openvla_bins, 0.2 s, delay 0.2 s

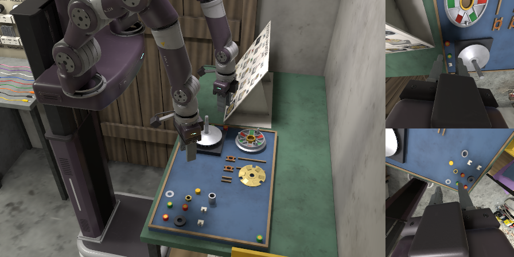R -15 69 1151, 2 77 64, 39 59 -71, 40. L 115 -85 1424, 2 75 66, -48 58 -65, 34. Base. Camera 1849, -2 -76 -65

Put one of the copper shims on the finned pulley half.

128 128 128 128 128 128 108 132 161 108 127 114 118 91 128 128 128
